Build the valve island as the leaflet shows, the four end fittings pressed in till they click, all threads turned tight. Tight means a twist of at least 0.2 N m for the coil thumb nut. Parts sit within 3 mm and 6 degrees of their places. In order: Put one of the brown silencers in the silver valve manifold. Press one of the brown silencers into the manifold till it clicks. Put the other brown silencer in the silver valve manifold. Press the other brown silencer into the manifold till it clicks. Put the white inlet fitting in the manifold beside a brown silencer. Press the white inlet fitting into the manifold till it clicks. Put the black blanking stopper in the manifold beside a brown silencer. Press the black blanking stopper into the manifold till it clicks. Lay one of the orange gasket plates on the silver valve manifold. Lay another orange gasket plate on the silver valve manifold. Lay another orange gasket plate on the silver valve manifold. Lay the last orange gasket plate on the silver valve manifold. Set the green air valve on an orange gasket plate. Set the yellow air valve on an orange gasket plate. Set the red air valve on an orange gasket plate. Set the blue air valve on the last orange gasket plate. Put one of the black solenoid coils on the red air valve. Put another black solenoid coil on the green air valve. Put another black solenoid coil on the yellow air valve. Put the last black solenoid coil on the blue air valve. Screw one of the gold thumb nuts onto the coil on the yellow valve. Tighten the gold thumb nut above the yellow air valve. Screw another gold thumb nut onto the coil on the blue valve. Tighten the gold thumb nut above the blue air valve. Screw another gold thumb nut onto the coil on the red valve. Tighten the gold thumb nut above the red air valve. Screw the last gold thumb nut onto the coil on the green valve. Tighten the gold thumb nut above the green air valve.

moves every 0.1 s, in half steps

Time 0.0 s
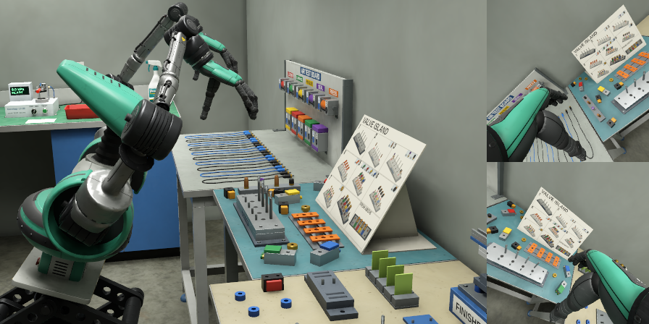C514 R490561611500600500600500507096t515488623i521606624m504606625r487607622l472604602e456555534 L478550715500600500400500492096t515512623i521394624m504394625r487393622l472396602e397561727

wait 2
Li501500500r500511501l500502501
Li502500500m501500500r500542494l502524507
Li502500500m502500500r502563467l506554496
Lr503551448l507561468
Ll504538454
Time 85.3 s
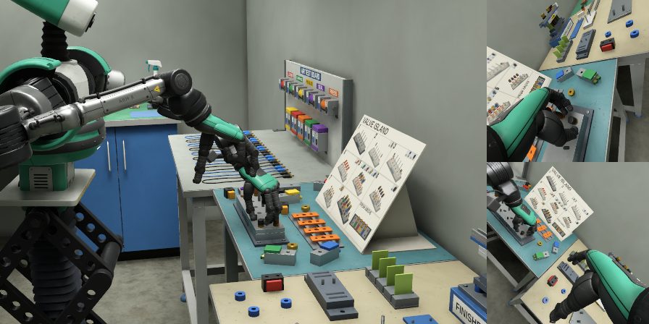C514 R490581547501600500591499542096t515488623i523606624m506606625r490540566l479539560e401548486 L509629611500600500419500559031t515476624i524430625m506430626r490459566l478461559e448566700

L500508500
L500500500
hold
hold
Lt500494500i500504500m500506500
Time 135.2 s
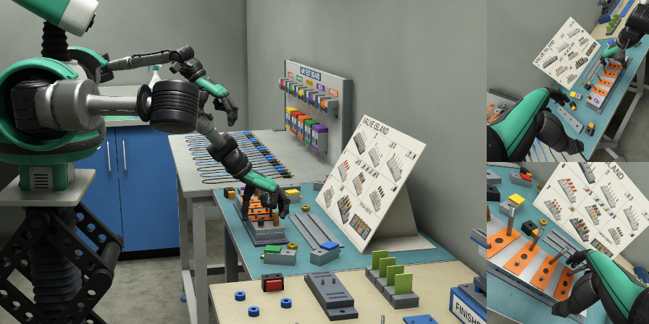C514 R511632627500600501598499518084t515497624i524596625m507596625r490539563l478539558e466546548 L478581696500600500404500528082t515502624i524405625m507404625r490460566l479461560e380544743

Rr500500502l501500501
hold
R500494498r500501501
R498476498r500501501
R498456491500498500500
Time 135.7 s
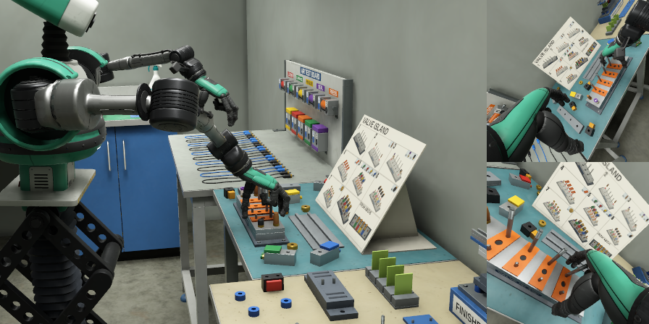C514 R511630627500600501598499518084t515497624i524596625m507596625r490540565l479539559e466545547 L478581696500600500404500528082t515502624i524405625m507404625r490460566l479461560e380544743

R491442467500496500500
R484438439500494500500e479456426
R477440415500492500500e467450407
R476444403500492500500
R474446400500492502500
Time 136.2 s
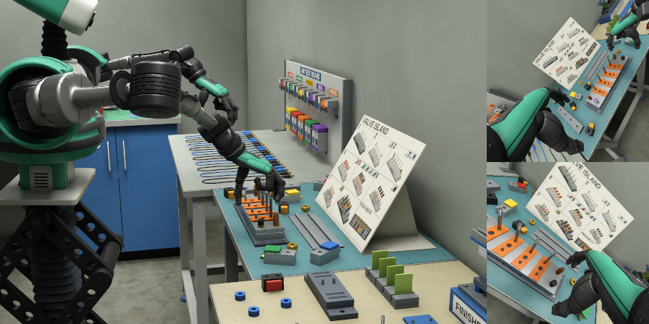C514 R506614609501600501597498523084t515497624i524596625m507596625r490540566l479539559e459535529 L478581696500600500404500528082t515502624i524405625m507404625r490460566l479461560e380543743

R472448400500492502500
R474446400500490502500e424478398
R474448400500490502500e416486404
R474448400498490502500e409494411
R472446400498492500500e401506417
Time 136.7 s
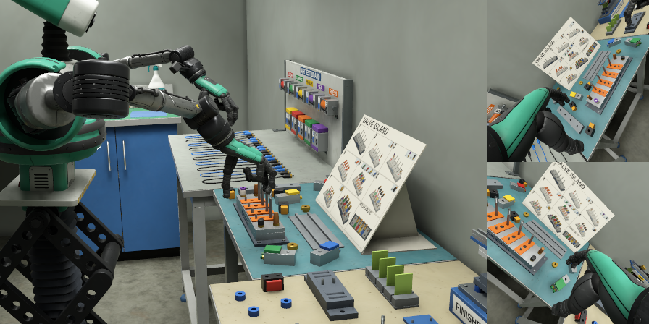C514 R500601585501600501595499531084t515497624i524596625m507596625r490540566l479539559e440531505 L478581696500600500404501528082t515502624i524405625m507404625r490460566l479461560e380544743

R473448398500492502500
R475446398500490502500
R475448398498490502500
R474448400498490502500
R473450404500492502500
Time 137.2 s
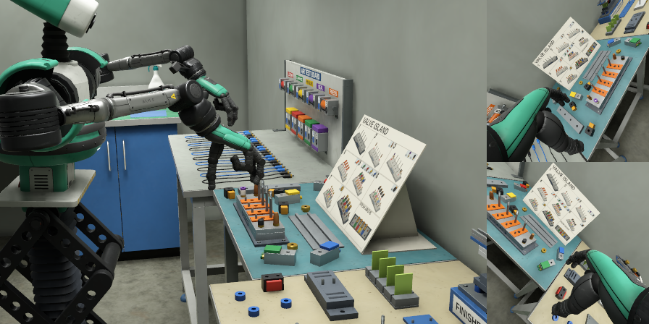C514 R493588560501600500592499538084t515497624i524596625m507596625r490540566l479539559e414541489 L478581696500600500404501528082t515502624i524405625m507404625r490460566l479461560e380544743

R478452411500492502500
R482464431498494502500
R488474450498496502500 L501500496
R493488474 L508506481
L515514460
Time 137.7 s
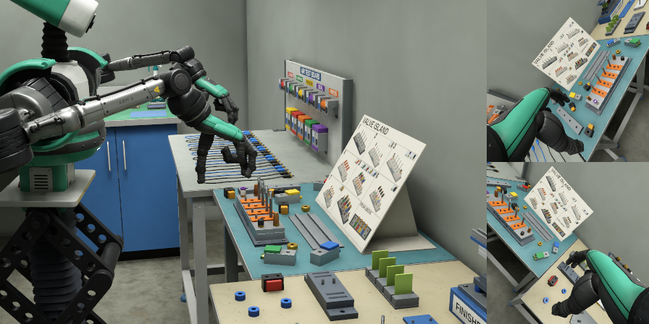C514 R489581547501600500591499542084t515497624i524596625m507596625r490540566l479539559e401549486 L479582693500600500404500528082t515502624i524405625m507404625r490460566l479461560e382544743

L524524434
R502500498 L533530413502498502500
L536532399e603506489
L537534395e607504480
L537534395
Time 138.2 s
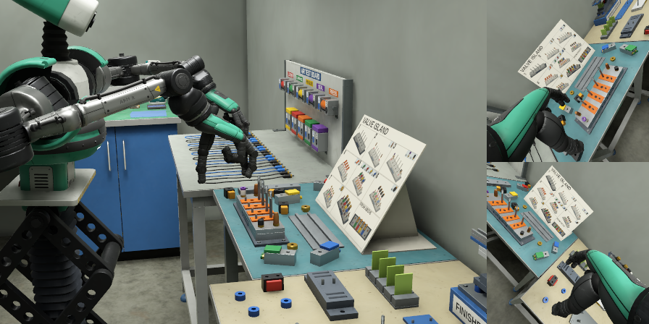C514 R490581547500600500591500542084t515497624i524596625m507596625r490540566l479539559e401548486 L486590671499600501404499527082t515502624i524405625m507404625r490460566l479461560e403546741

L537536395
L537534395500498500500
L537534395
L537534395e595514439
L537534395e588514431
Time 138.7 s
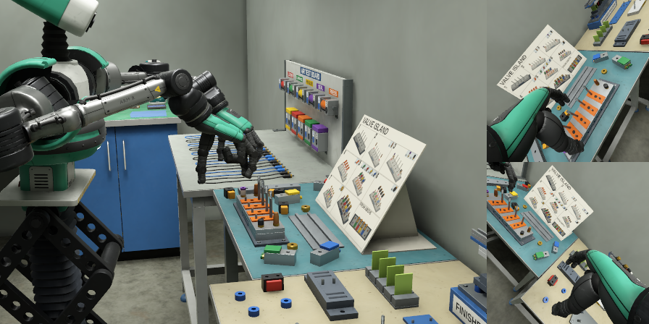C514 R490581547500600500591500542084t515497624i524596625m507596625r490540566l479539559e401548486 L495599644498600501404498527082t515502624i524405625m507404625r490460566l479461560e429550728

L537534395500498500500e584516422
L535534395e578518414
L537536395
L536536397
L536536397500498500500
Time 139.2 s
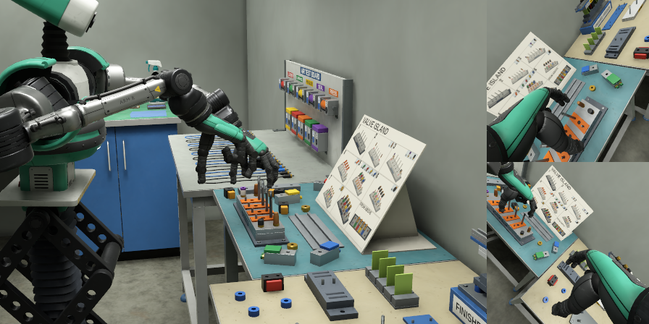C514 R490581547500600500591500542084t515497624i524596625m507596625r490540566l479539559e401548486 L504607618498600501403497526082t515502624i524405625m507404625r490460566l479461560e448555706

L536534397e544516399
L536534397e537514395
L535530403e525514401
L522522437e514512434
L509508475
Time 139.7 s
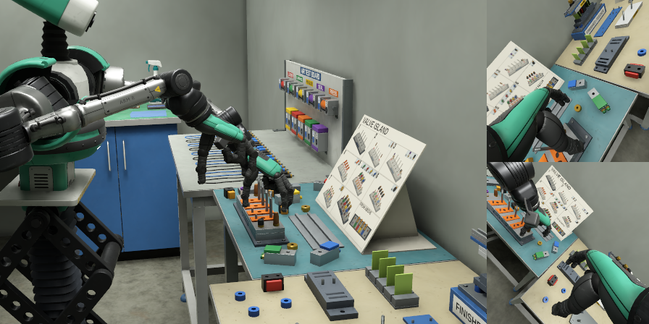C514 R490581547500600500591500542084t515497624i524596625m507596625r490540566l479539559e401548486 L511614596497600501403497525082t515502624i524405625m507404625r490460566l479461560e456558682

hold
hold
hold
hold
R500500500 L515514460500498502500
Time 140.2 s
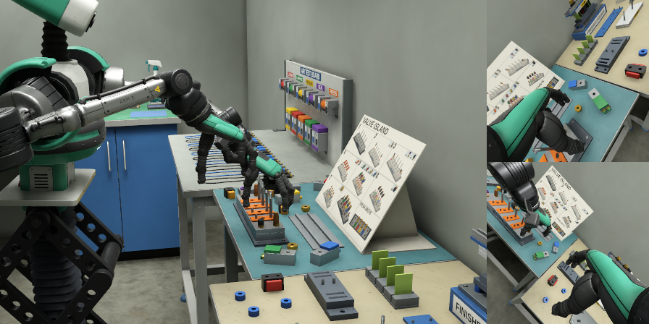C514 R489581547500600500591500542084t515497624i524596625m507596625r490540566l479539559e401548486 L511615597498600501403497525082t515502624i524405625m507404625r490460566l479461560e456559682

L529526420
L534536401
L529536410
L519536441
L511532470
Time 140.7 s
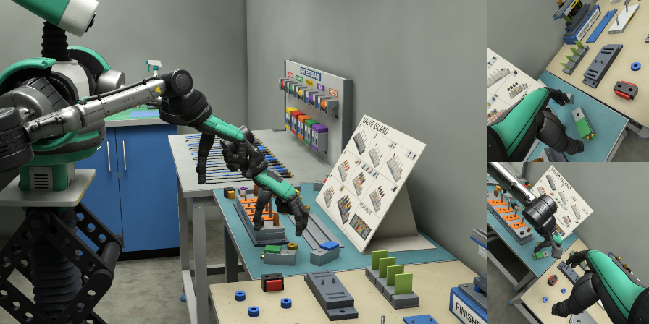C514 R490581547500600500591500542084t515497624i524596625m507596625r490540566l479539559e401548486 L518623577496600501403496524082t515502624i524405625m507404625r490460566l479461560e455563658

L506520491
hold
L500500500
hold
hold
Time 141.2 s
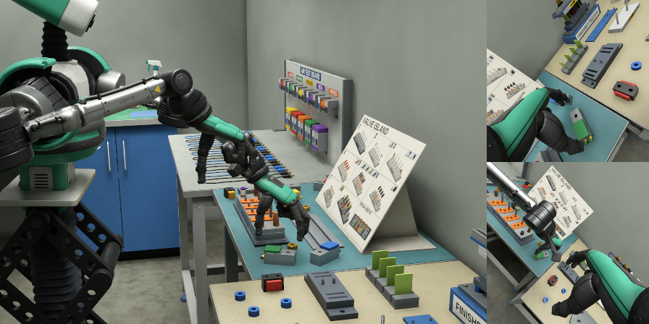C514 R490581547500600500591500542084t515497624i524596625m507596625r490540566l479539559e401548486 L519625576497600501403497524082t515502624i524405625m507404625r490460566l479461560e454564656

hold
hold
L502516500
L502534500500500502500e495508493
L500546500
L502542502498500502500
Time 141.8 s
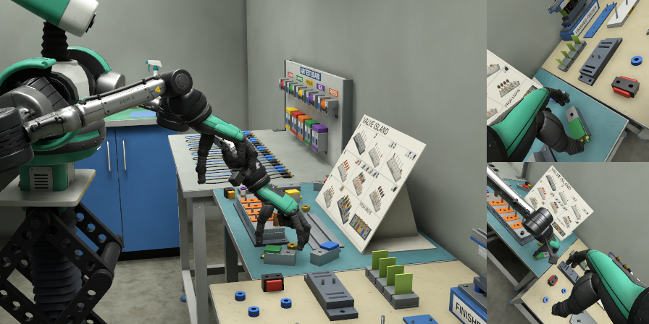C514 R489581547500600500591500542084t515497624i524596625m507596625r490540566l479539559e401548486 L519631576496600501403496524082t515502624i524405625m507404625r490460566l479461560e454566654

L500534500
L500526500
hold
L500504502
hold
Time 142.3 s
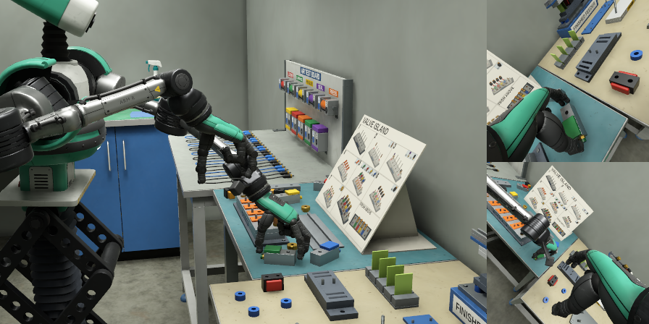C514 R489581547500600500591500542084t515497624i524596625m507596625r490540566l479539559e401548486 L519636576496600500403496524082t515502624i524405625m507404625r490460566l479461560e453568653

hold
hold
Lt500495500i500505500m500505500
hold
Lt500495500i500505500m500505500
Lt500496500i500505500m500505500
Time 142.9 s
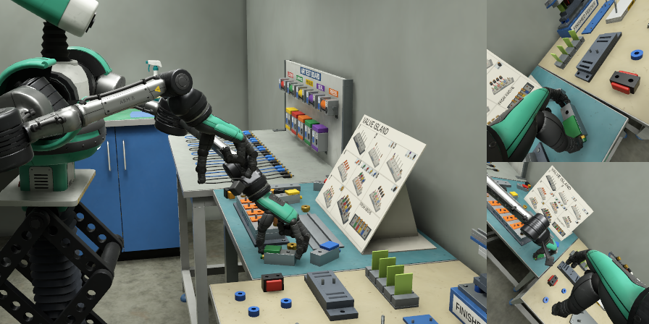C514 R490581547500600500591500542084t515497624i524596625m507596625r490540566l479539559e401548486 L519636576496600500403496524071t515496624i524410625m507410625r490460566l479461560e453569654

Lt500495500i500505500m500505500
Lt499500500i500501500m500505500
Lt500494500i500503500m500502499
Lt501481499i499509500m500507499r500500498l500500498
Lt502468497i499515500m499513498r500500497
Lt502466496i499516500m499515498l501500497
L500488500t502466495i499518499m499517497r500500497
L500468500r500500497l501500498
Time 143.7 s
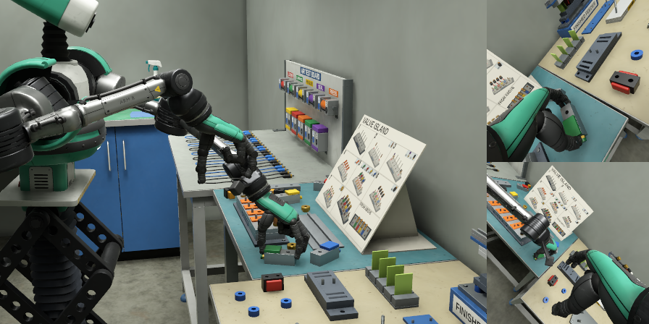C514 R490581547500600500591500542084t515497624i524596625m507596625r490540566l479539559e401548486 L519636576496600500403496524066t516493625i524412626m506412625r490460563l479460557e453568654

L500446498l500500498
L500432500m500517497r500500497l500500498
L500426502
L498422508r500499497l500500498e512460521
L495422522500498500500e513460534
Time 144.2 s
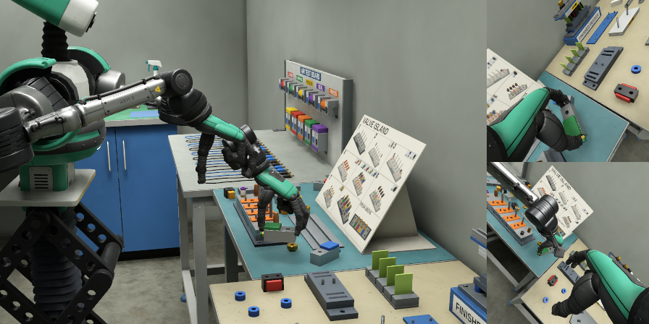C514 R490581547500600500591500542084t515497624i524596625m507596625r490540566l479539559e401548486 L519620576496600500403496524066t516493625i524412626m506412625r491460559l479460554e455562658

L493426543500494500500l500499498e513464552
L490442567500490500500r499499498e509476572
L487458589502488500500e503482589
L484474605502486500500e497488598
L480484612502486502500t501467494r500498499l500499499e488496604
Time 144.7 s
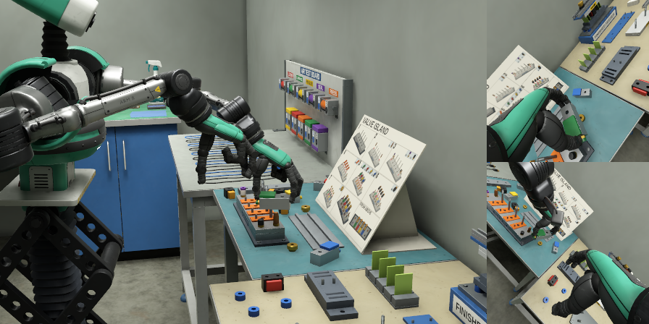C514 R490581547500600500591500542084t515497624i524596625m507596625r490540566l479539559e401548486 L516607594497600500401497516066t516493625i524412626m506412625r490458556l479459552e457555676

L480488614500484502500e480496602
L482490615500484502500e475494597
L482492615502484500500e470494594
L482492615502486500500e465494589
L482490615502484500500e457494587
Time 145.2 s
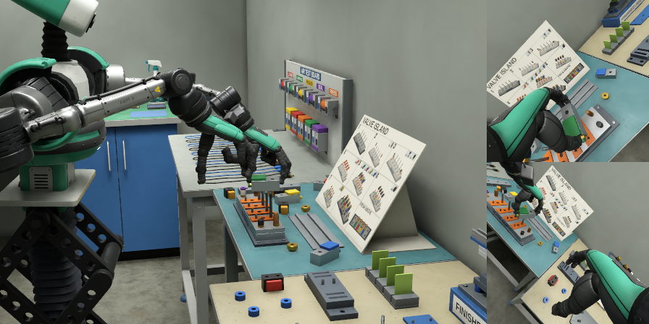C514 R489581547500600500591500542084t515497624i524596625m507596625r490540566l479539559e401549486 L512605619497600500400497504066t515493624i524412626m506412625r490457556l478458551e451554701

L482488615500484500500e451492584
L480490614500484502500e446492580
L480490614502484502500
L483488609502486500500
L484492603502486500500
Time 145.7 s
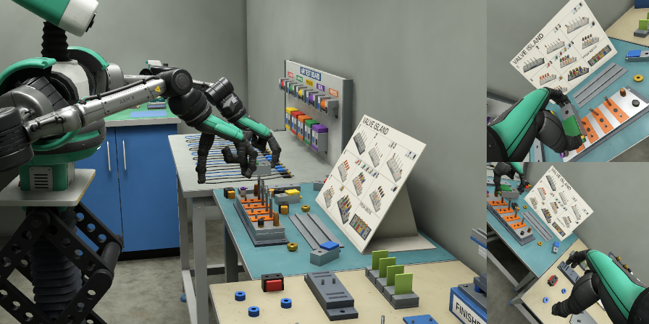C514 R490581547500600500591500542084t515497624i524596625m507596625r490540566l479539559e401548486 L508602650497600499401497489066t515493624i524412626m506412625r490457556l478458551e437553720

L486500583502488500500
L490512555
L495516525
L498508508
L500502502500498500500
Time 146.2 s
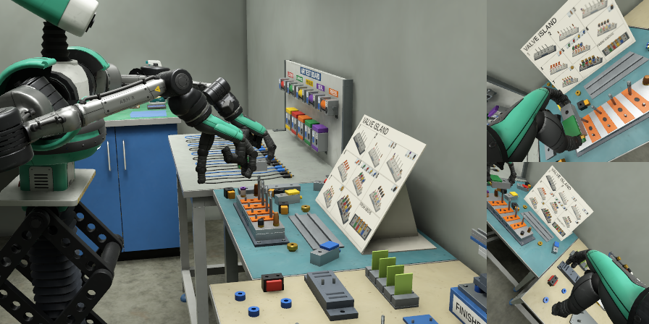C514 R490581547500600500591500542084t515497624i524596625m507596625r490540566l479539559e401548486 L506604663497600500401497484066t515493624i524412626m506412625r490457556l478458551e429553727

hold
hold
Lt503467495
hold
hold
L497504497498500502500
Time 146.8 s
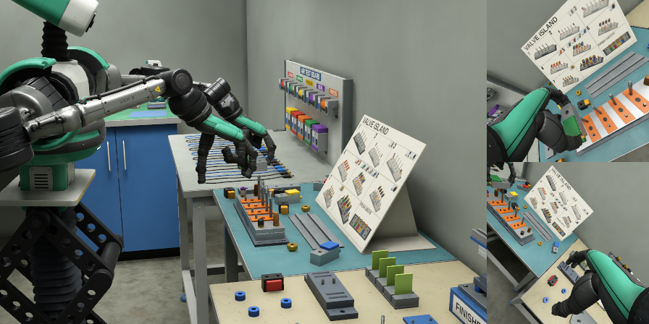C514 R490581547500600500591500542084t515497624i524596625m507596625r490540566l479539559e401548486 L506604663497600500401497483066t515493624i524412626m506412625r490457556l478458551e429553727

L493512496
L492516498
L496516501e498500502
L500514502e500498500
L502514500498500498500
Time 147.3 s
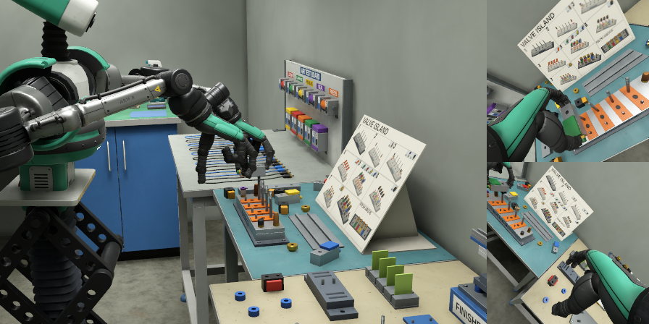C514 R490581547500600500591500542084t515497624i524596625m507596625r490540566l479539559e401548486 L505607663496600499401496483066t516493624i524412626m506412625r490457556l478458551e429554728

L497518503495498495500
L493520505492498490500
L493522505494500491500
L496524501
L500526498503500505500
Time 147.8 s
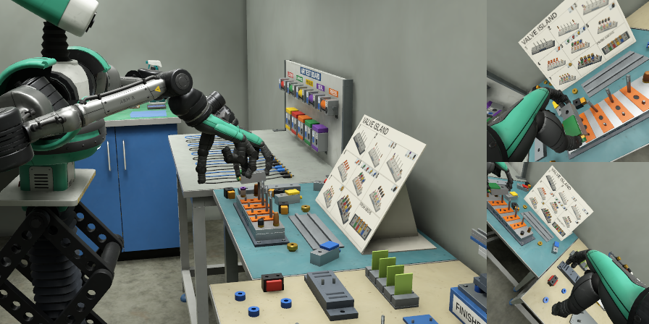C514 R490581547500600500591500542084t515497624i524596625m507596625r490540566l479539559e401548486 L504613663502600494401501483066t516493624i524412626m507412625r490457556l478458551e426556730

L503528495508500512500
L503534495
L500538498503500505500
L500536500
L500530500
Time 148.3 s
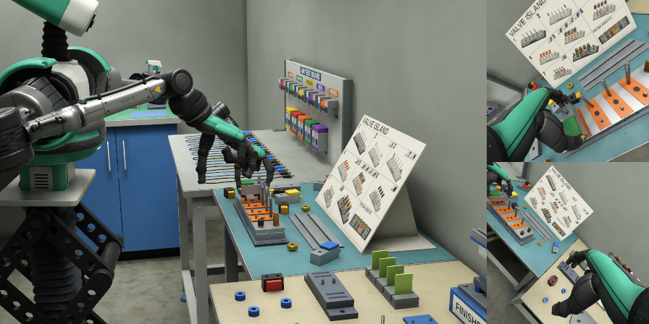C514 R490581547500600500591500542084t515497624i524596625m507596625r490540566l479539559e401548486 L505621663496600498402496483066t516493624i524412626m506412625r490457556l478458551e429559727

L500526498
L500522500
L498514500
hold
hold
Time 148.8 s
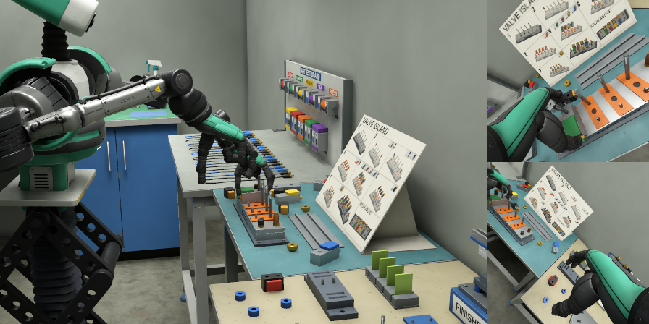C514 R490581547500600500591500542084t515497624i524596625m507596625r490540566l479539559e401548486 L505626663497600498402496483066t516493624i524412626m506412625r490457556l478458551e429561726

L500500500t501475497i499514499m500513498
Lt500491500i500505500m500504500
Lt500501500i500499500m500499500
Lt500501500i500498500m500499500
Lt500501500i500498500m500498500
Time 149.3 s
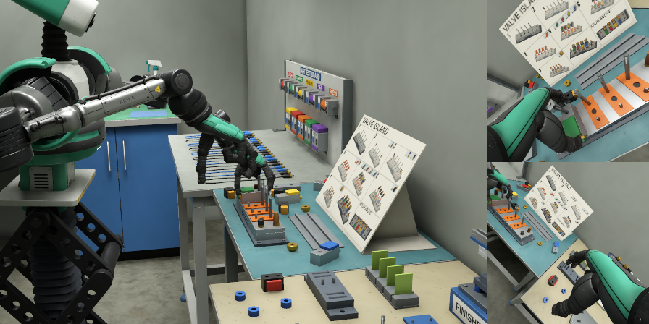C514 R489581547500600500591500542084t515497624i524596625m507596625r490540566l479539559e401548486 L505626663497600498402496483070t515495624i524411625m506411625r490457556l478458551e429561726

Lt500501500i500498500m500498500
Lt500506500i500495500m500494500r500501501l500501501
Lt500508500i500493500m500493500r500501502l500501504
Lt500505500i500496500m500496500r500502506l500501503
Lt500501500i500499500r500501504l501501505
Li500501500m500501500r500503504l501501504
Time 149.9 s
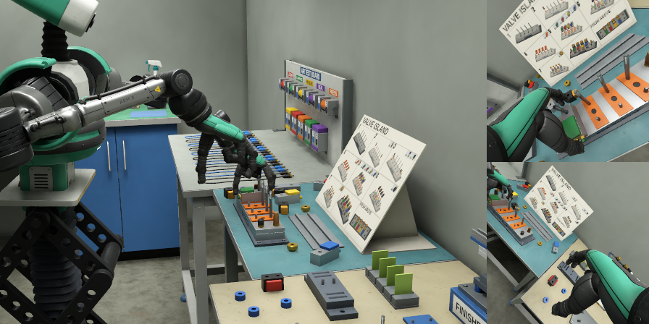C514 R490581547500600500591500542084t515497624i524596625m507596625r490540566l479539559e401548486 L505626663497600498402496483084t515503624i524404625m507404625r490459560l478460555e429561726

L500498500t500499500r500501505l501501504
hold
Lr500499503l500500502
L500494500
L498478500e502484502
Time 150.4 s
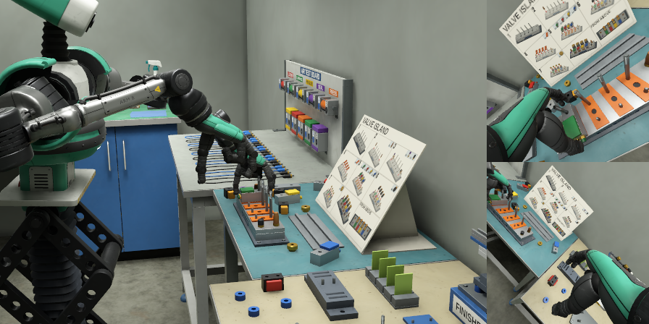C514 R490581547500600500591500542084t515497624i524596625m507596625r490540566l479539559e401548486 L505626663497600498402496483082t515502624i524405625m507405625r490460565l479461559e429561726

L497458503500502500500
L486438517500508500500
L472426533500514500500
L459422550502520498500
L448424560502524498500
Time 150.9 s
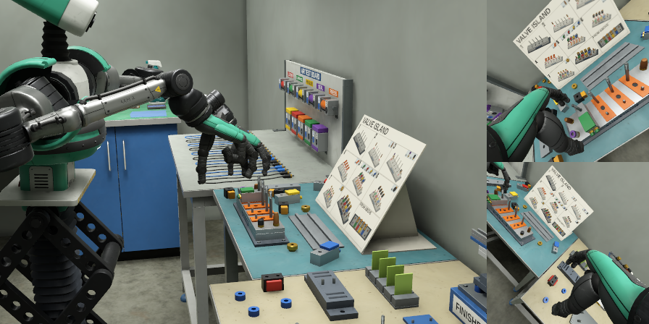C514 R490581547500600500591500542084t515497624i524596625m507596625r490540566l479539559e401548486 L500611669497600499400497491082t515502624i524405625m507405625r490460566l478461560e421554733

L445426566500526498500
L445426568500526498500
L445424566500528498500
L445426566500528500500
L447430564500526500500
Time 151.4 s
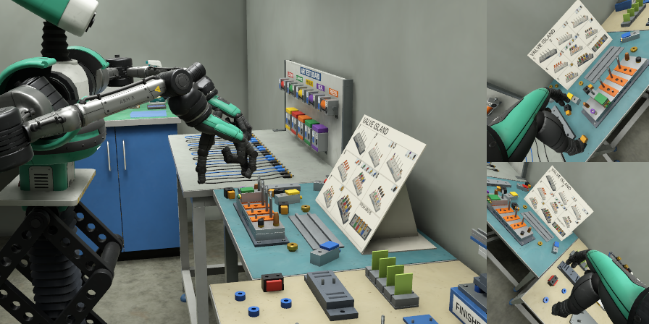C514 R489581547500600500591500542084t515497624i524596625m507596625r490540566l479539559e401548486 L486592685499600500401499514082t515502624i524405625m507405625r490460566l478461560e395546742

L453436559500524500500
L462450545500518500500
L475464531500512500500
L488482516500508500500
hold
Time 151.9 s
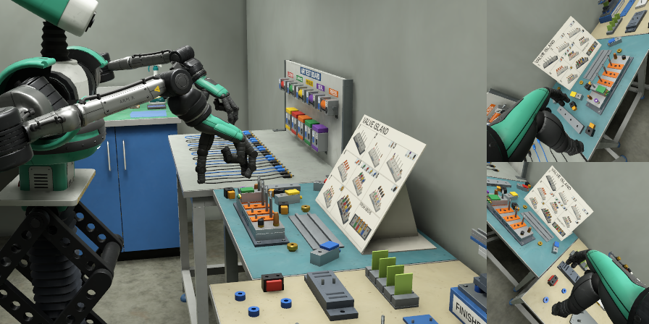C514 R489581547500600500591500542084t515497624i524596625m507596625r490540566l479539559e401548486 L478581695501600500404501528082t515502624i524405625m507405625r490460566l478461560e381544743

L500500500
hold
hold
B502501501
B509503504
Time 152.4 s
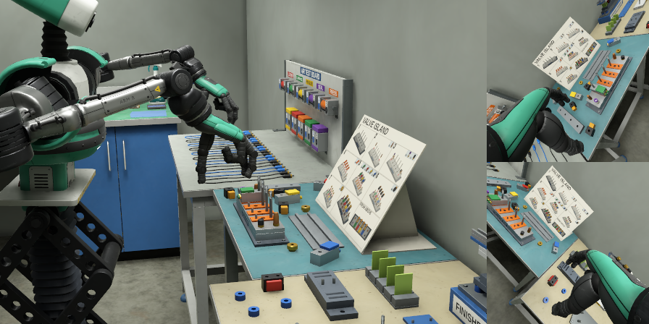C514 R490581547500600500591500542084t515497624i524596625m507596625r490540566l479539559e401548486 L478581696500600500404500529082t515502624i524405625m507405625r490460566l478461560e381544743

B518506508
B527509512
B534512515
B540514517
B542515518
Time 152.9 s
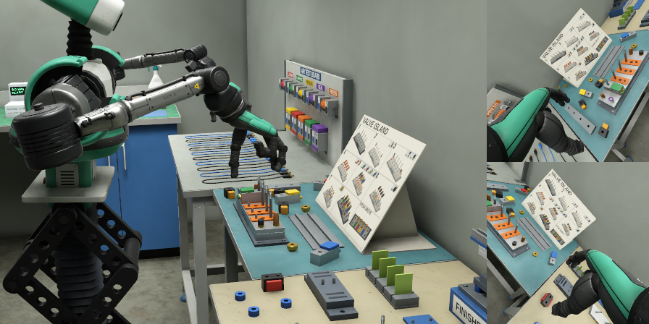C514 R508581559500600500589500546084t515497624i524596625m507596625r490540566l479539559e420548493 L490581707500600500403500524082t515502624i524405625m507405625r490460566l478461560e389544749

L500500502 B540514518
B536513517
B530511514
B523508510
B514504506
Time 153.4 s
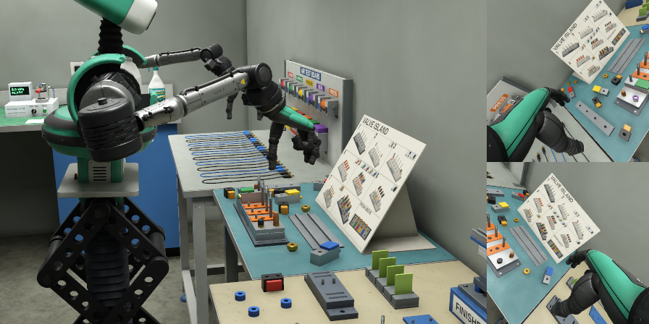C514 R526581573500600500586500550084t515497624i524596625m507596625r490540566l479539559e442548503 L500582720500600500402500519082t515502624i524405625m507405625r490460566l478461560e398544756

hold
hold
hold
hold
hold
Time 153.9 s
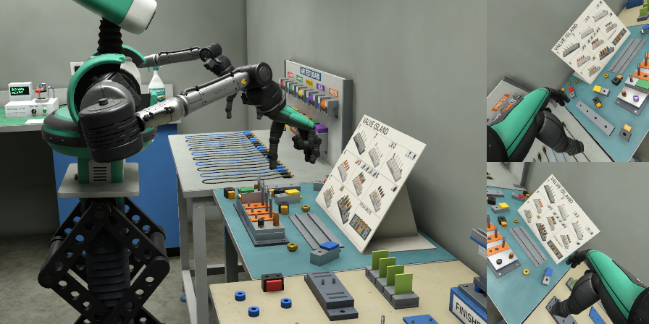C514 R526581572501600500586500551084t515497624i524596625m507596625r490540566l479539559e444548504 L500581719501600500402500519082t515502624i524405625m507405625r490460566l478461560e399544757

hold
hold
hold
hold
L508512490500494500500
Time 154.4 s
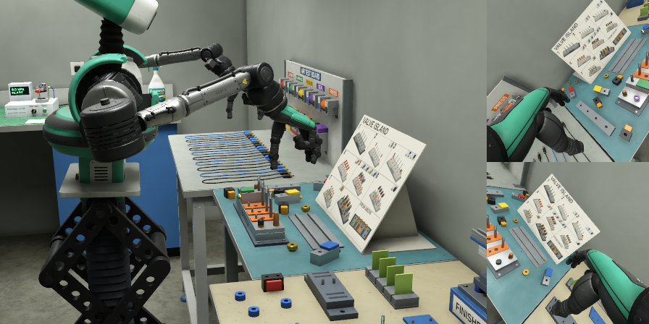C514 R526581573500600500586500551084t515497624i524596625m507596625r490540566l479539559e444548504 L500581719500600500402500519082t515502624i524405625m507405625r490460566l478461560e399544757

L523530476500488500500
L539550461500482500500
L549562451500476498500
L553570444501472496500
L556574440501470496500
